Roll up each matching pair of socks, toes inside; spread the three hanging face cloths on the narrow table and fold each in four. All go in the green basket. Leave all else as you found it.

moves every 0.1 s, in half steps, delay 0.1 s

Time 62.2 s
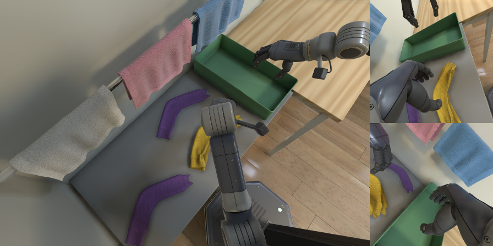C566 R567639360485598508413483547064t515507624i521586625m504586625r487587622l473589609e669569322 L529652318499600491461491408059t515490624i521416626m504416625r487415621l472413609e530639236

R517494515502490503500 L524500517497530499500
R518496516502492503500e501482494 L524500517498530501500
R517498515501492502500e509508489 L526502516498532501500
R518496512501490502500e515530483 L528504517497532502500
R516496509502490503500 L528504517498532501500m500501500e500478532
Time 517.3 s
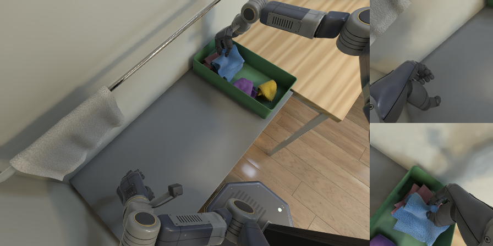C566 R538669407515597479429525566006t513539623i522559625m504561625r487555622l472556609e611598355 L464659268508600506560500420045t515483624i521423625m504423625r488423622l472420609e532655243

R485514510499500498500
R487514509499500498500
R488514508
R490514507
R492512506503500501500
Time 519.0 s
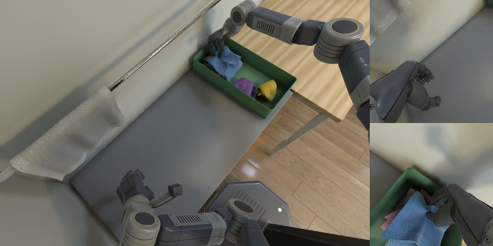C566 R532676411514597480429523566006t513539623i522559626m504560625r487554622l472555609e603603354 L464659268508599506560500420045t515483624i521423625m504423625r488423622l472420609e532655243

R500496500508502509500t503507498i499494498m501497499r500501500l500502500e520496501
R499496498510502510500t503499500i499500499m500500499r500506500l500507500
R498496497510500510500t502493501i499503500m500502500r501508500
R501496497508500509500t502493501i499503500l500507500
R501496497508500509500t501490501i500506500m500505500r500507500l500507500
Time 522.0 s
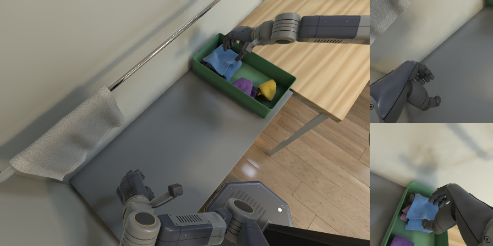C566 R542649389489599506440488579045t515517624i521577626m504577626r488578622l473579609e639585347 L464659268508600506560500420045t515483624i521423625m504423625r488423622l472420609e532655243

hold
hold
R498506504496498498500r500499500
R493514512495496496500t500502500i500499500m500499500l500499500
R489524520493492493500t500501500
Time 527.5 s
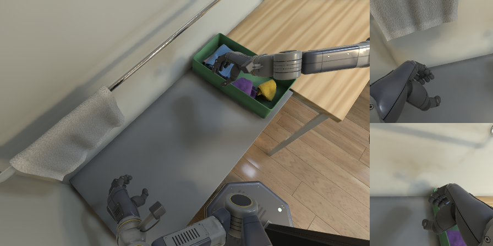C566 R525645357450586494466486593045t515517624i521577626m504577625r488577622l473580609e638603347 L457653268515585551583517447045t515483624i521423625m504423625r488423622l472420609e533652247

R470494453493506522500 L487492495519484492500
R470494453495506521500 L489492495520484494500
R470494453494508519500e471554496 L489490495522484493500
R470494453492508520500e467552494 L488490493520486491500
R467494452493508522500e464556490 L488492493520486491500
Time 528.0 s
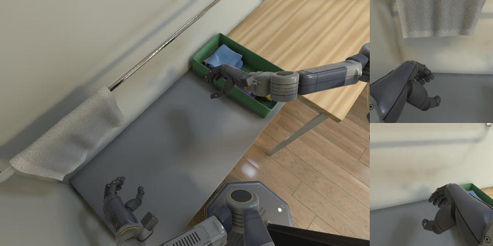C566 R516643344433574493475487596045t515517624i521577626m504577625r488577622l473580609e631619345 L454651267512572568591519464045t515483624i521423625m504423625r488423622l472420609e534650251

R466496453493508522500e461558485 L490492492520484491500
R466496453495506521500e459556482 L491490494520484494500
R466494450495506521500e455556480 L491492494520484494500t500501500r500499500
R466494450493508522500e451554478 L488492493520486491500
R464496452493508522500e450550473 L488490493520486491500
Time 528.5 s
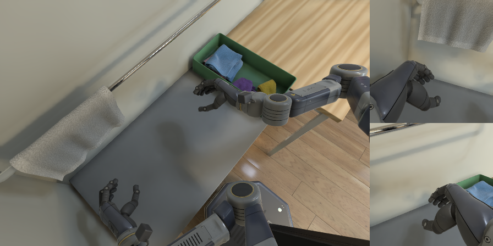C566 R506641331419558494485489598045t515517624i521577626m504577625r488577622l473580609e619635340 L450648267505556582597518482045t515483624i521423625m504423625r488422622l472420609e536646255

R462496451492508520500e449546472 L488490493519484492500
R462496451492508520500e447544468 L491490494519484492500t500501500i500499500m500499500l500499500
R463496450495508521500e449542467 L491490494522486493500
R461494449495506521500e447536466 L488488493522484493500t500501500r500499500
R461494449493506522500e446532464 L488488493519484492500
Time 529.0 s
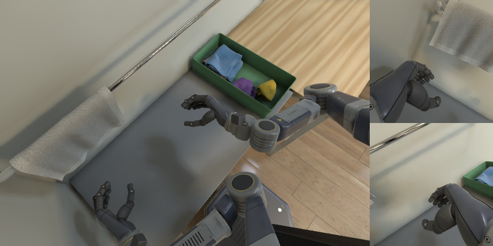C566 R495639317409541496493494600045t515517624i521577626m504577625r488577622l473580609e605647331 L447644266496539592599512499047t515484624i521422625m504422625r488422622l472419609e537640261

R463496453495508521500e450526466 L491490494517486493500e507492507
R478498471496504512500 L495494496511492495500e514512488
R495498489 Le515526475
Le516532470
R492498488499502506500 L501496497506496498500t500501500i500499500e514518481
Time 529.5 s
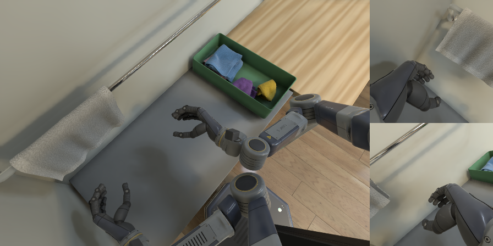C566 R490639311405532498497497600045t515517624i521577626m504577625r488577622l473580609e598650326 L445643265491531595599508507047t515484624i521422625m504422625r488421622l472419609e540644257

R473496468496506515500 L494492495514490495500
R470498463496506515500 L492492496514490495500e507494507
R485498479 Le511512488
L501498497e512524472
R499498496498500501500 L502496499503498501500m500499500l500499500e512524472
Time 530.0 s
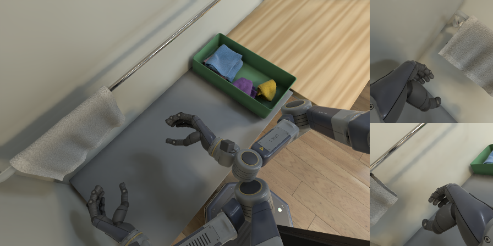C566 R485638305403524501501500600045t515517624i521577626m504577625r488577622l473580609e591652322 L443641264486524596599504513048t515485624i521421625m504422625r488421622l472419609e543646254

R483498478497502509500 L498494497509492496500e512506492
R467496462496506515500e463514460 L492492496515488494500
R477496470496504512500e476516461 L492494496511492495500e509498499
R494500487 Le509520474
R502498499 Le511528466
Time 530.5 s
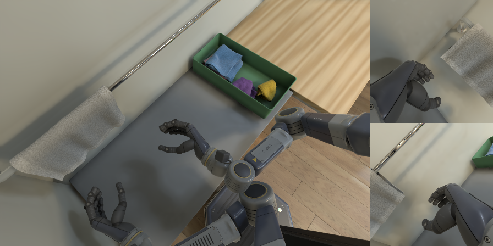C566 R479637300401516503503503600045t515517624i521577626m504577625r488577622l473580609e586654315 L441640264481517597598500519049t515485624i521421625m504421625r488421622l472419609e546648251

R494498492499502503500 L502494499504498499500r500499500e510516479
R479496476497504509500 L498492497511492498500e508498502
R471496469496504512500e466502472 L494494495512490497500
R478498474497504509500e479506469 L495494496509492496500
R490500482497502507500e486504480 L498494497508496497500
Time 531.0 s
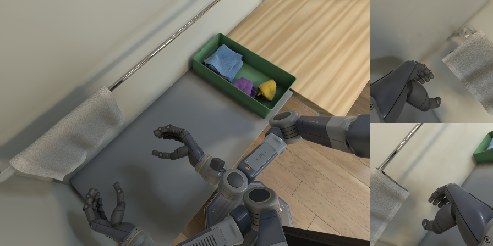C566 R474636294401510505506506600045t515517624i521577626m504577625r488577622l473580609e579654310 L440639263476510596597496525049t515485624i521421625m504421625r488420622l472419609e548648251

R500498493e495502493 L502496499
R502498499 L503498501500500500500
hold
hold
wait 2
R503498501 L503498501
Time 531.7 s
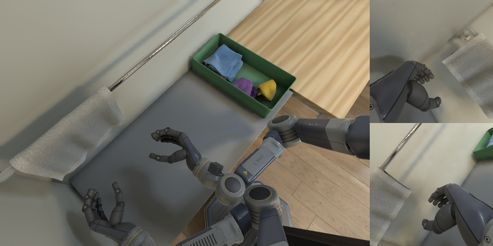C566 R474636294400508505506507600045t515517624i521577626m504577625r488577622l473580609e579655309 L440638263475509596597495525049t515485624i521421625m504421625r488420622l472419609e548648251

hold
hold
hold
Le504512485
Le511530459
Le514540439
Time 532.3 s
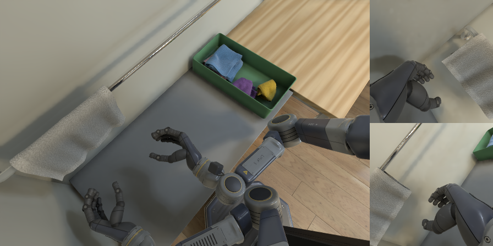C566 R474636294400508505506507600045t515517624i521577626m504577625r488577622l473580609e579655310 L440638264475509596597495525049t515485624i521421625m504421625r488420622l472419609e550651247

Le511540432
Le507536432
Le505532433
Le501528434
Le499518452
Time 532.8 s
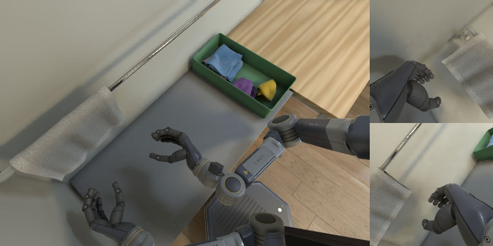C566 R474636294400508505506507600045t515517624i521577626m504577625r488577622l473580609e579655310 L440638264475509596597495525049t515485624i521421625m504421625r488420622l472419609e552660228

hold
hold
Rt500501500i500499500r500499500l500499500
R498492504501500502500 L499494498
R490482510502500503500r500498500l500498500 L494490499501500502500
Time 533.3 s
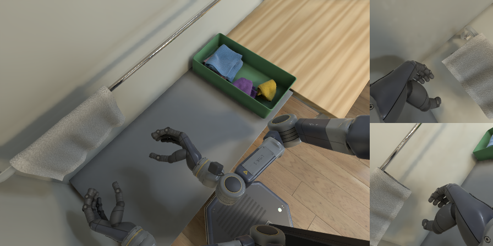C566 R474636294400508505506506600044t515517624i521576626m504577625r488577622l473579609e579654310 L440638264475509596597495525049t515485624i521421625m504421625r488420622l472419609e551661226

R481470515504500502500t501505500i500497500m500499500 L488484501
R476464519504500502500t500503500m500497500r500497500l500497500 L485482503501502502500
R471462522503500505500t500503500m500499500 L480482506504502502500e463518460
R470464523505500507500t500508499i500495499m500497500l500498500 L477486509504502502500m500501500r500501500e462514465
R473470524506500505500t500501500i500498500m500499500e485488506 L475492510503502505500e468506493
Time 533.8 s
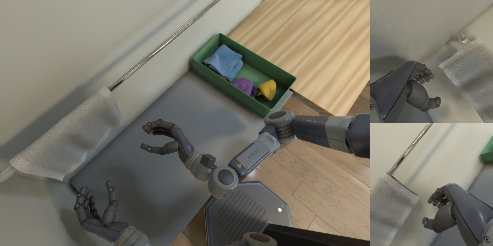C566 R467628299400504506506503600038t515521624i521573626m504575625r488574622l473576609e573650313 L435634265476507597597496524049t515485624i521421625m504421625r488420622l472419609e543665218

R475478524505500504500t500505499i500496499m500498499r500499500l500499500e488490503 L473496514505500504500t500498500i500501500l500501500e477498523
R480482524502500503500t500497500i500501500m500498500e488488508 L472498519505500504500t500499500e479492544
R481486522502500503500 L470498520505500507500t500499500m500501500
R482488520t500497501 L472496519505500507500
R484490516501500502500e491496497 L476496519505498504500
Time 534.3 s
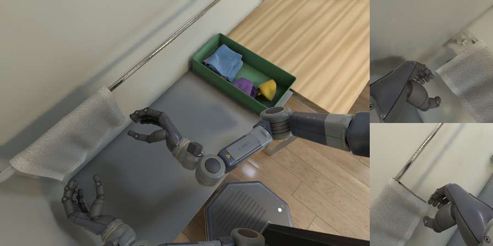C566 R460622306400501506506500600034t515523624i521571625m504572625r488573622l473575609e569647314 L427633269477502597597499523047t515484624i521422625m504422625r488421622l472419609e536663227

R483492511501500502500e492500491 L482496517
R483494511e492500491 L487492513
R486494505 L491490508
R490494500 L496488505
R491494497 L501484502500502500500
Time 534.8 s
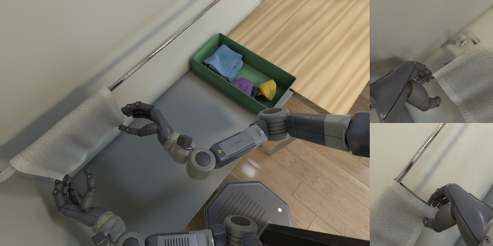C566 R455621308400500506506500600035t515522625i521571625m504572625r488573622l473575609e567646313 L422631273476500597597500524047t515484624i521422625m504423625r488421622l472419609e533660233

R492496491 L506480501
R491496487 L507478503
R489496488 L507476503500502500500t500499500m500501500r500501500l500501500
R489498488 L508476504500504500500i500501500
R492498488 L508480504500504500500r500504500l500503500
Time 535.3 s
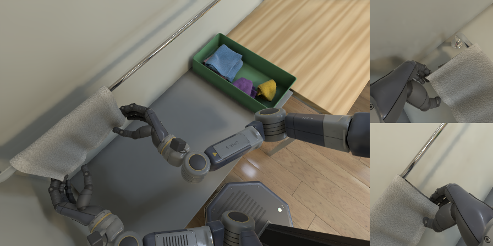C566 R451620305400500506506499600035t515522625i521571625m504572625r488573622l473575609e563644311 L423626274478500598598500522046t515484624i521422625m504423625r488422622l472420609e531659237

R492498488 L511484505t500495500i500503500m500502500r500507500l500506500
R493498490 L511486505501504502500t501500500i501500500m500501500r500502500l500502500
R495498493 L511488505t500496500i500502500m500502500r500504500l500504500
R499498496 L507492503500502500500t500501500i500501500m500499500r500497500l500497500
Li500501500m500499500
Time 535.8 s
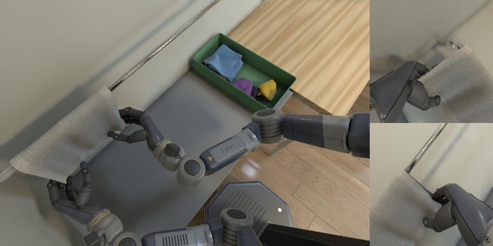C566 R449620303400500506506499600035t515522625i521571625m504572625r488573622l473575609e561643309 L425622275481500598598500519041t515481624i521425625m504425625r488427622l472425609e530658237

Lm500499500
R502500499
hold
hold
Rr500499500l499499500 Lt500499500m500501500r500501500l500501500
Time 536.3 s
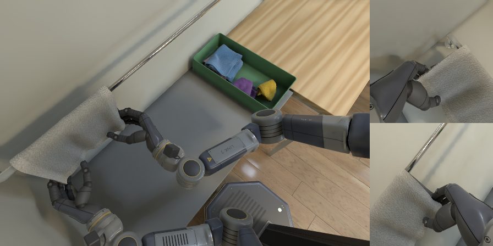C566 R448620303400500506506500600035t515522625i521571625m504572625r488572622l473575609e561643309 L425622275481500598598500519042t515482624i521425625m504424625r488424622l472422609e530658238

hold
R504498502t500502499r500496500l500496500 L502498499r500504500l500505500
Rt501509499i500497500m500498500r500495500l500494500 L499498498t500494499i500503499m500502499r500506500l501506500
R504498502t501515497i500494499m500497499l500495500 L499498498t500495500i500505500m500505500r500504500l501504500
Rt501517496i500492499m500496499 L499498496i500502500m500501500r500503500l500503500
R506498501t501513496i500493498m500495499r500497500l500497500 L499498496t500501500i500499500l500501500
R506498501i500495499m500495500r500497500l500497500 L499498498t500501500i499500500m500501500r500504500l500504500
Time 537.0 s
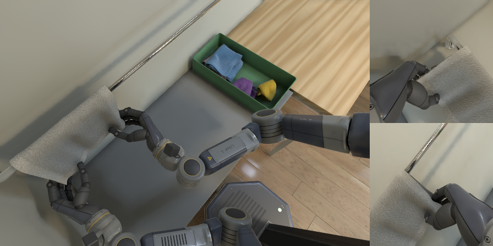C566 R449620303400500506506500600014t516538621i521565624m504568624r488567622l472569609e561644310 L424622275481500598598500519034t515477624i521428625m504428625r488430622l472428609e529658238

R504498502t500504499i500496499r500496500l500497500 L499498498t500495499i500503500m500503500
R504498502m500497500l500497500 L499498496t500496500m500505500r500503500l500504500
R504500502t500503500i500497500r500497500 L499498496i500509500m500505500r500504500l500504500
R506500501t500503500m500497499l500497500 L499498496t500498501i500504500m500505500r500504500
R507498503i500497500r500498500 L501498497t500497500i500504500m500505500r500505500l500505500
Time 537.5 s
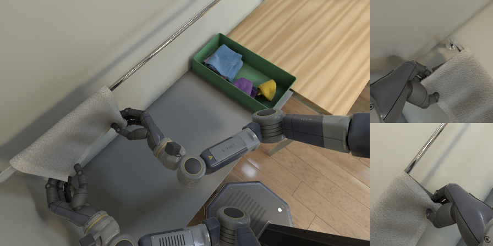C566 R449620304400500506506500600003t516543620i521560624m504563624r488562622l472564609e562644310 L423622274481500598598500519025t515474624i521435625m504433625r488436622l472434609e528658238

Rt500504499i500496499m500497499r500497500l500497500 L501498497t500496500i500504500m500505500r500504500
R504498502m500498500 L501498497t500495500m500505500r500505500l500505500
R504498502t500505498i499495499m500498500l500498500 L501498497i500505500m500505500
Rm500498500r500499500 L501498497t500496500i500505500m500505500r500506500l500505500
R506500501r500499500l500499500 L501498497t500495500i500505500m500505500r500506500l500505500
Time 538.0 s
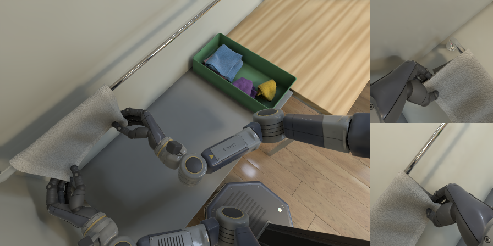C566 R450620305400500506506500600001t516543621i521559624m504560624r488559622l472561609e562644310 L422622273481500598598500519013t515468624i521439625m504440625r488442622l472440609e527658238

Rt500506498i500495499m500498500r500498500l500499500 Li500505500m500505500r500506500l500505500
Rl500499500 Lt499495500i500505500m500505500r500506500l500506500
Ri500494498m500498500l500499500 Lt499495500i500505500m500505500r500506500l500506500
R504498499t501507498r500499500l500499500 L503498498t500495500i500505500m500505500l501506500
Rm500498499l500499500 Lt500494499i500506499m500506499
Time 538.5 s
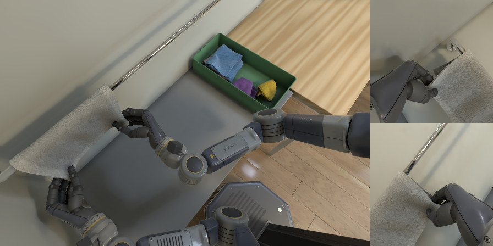C566 R450620305400500506506500600001t516543621i521559624m504559624r488557622l472559609e563644310 L422622273481500598598500519001t515463625i521446626m504447626r487451622l472448609e527657238

Rl500499500 Lt500492499i500507498m500506499
R503498501t500507497i500493498m500497499r500499500l500499500 L502498499t500493498i499505499m500502499
Lt501485495i499508497m500504498
Lt502479493i498512496m501506497
Rl500499500 Lt502477492i499513495m501506497
hold
Rt500508497 Lm500506497
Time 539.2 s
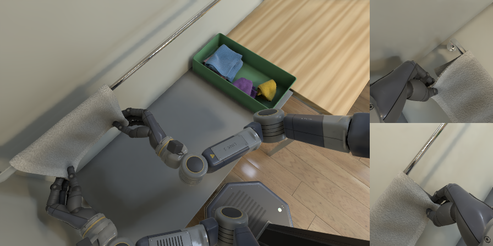C566 R450620305400500506506500600000t516544621i521559625m504558624r488556622l473557609e563644310 L422622273481500598598500519000t515462626i522448626m504449626r488453622l473451609e527657238

hold
hold
R508498494499500498500i500492498r500499500 L507494495497502499500
R515496490495500496500 L513490491495502496500
R522496483492500491500 L519486485492504491500
R529494478489500488500m500497499e499500498 L524484481489506488500
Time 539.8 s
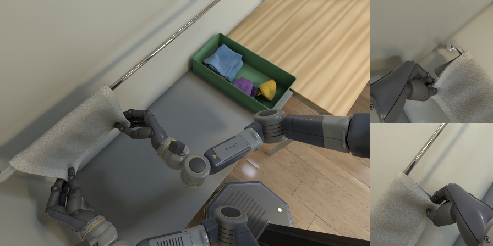C566 R453620303400504506506503600000t517543622i521559625m504558624r488555622l473557609e563645310 L424621271483504599599497517000t514462625i522448626m504450626r488453622l473451609e526657239

R535494476487500487500t500509497l500499500e498500497 L527484476488506486500
R536494475485500486500e497502492 L532486476485506486500
R538498474485500486500i499492497e498504489 L534490475485506486500
R541498475488500486500r500499500e499504491 L536496475488504486500
R542500476489500488500m501497499e502504492 L540500477489502488500
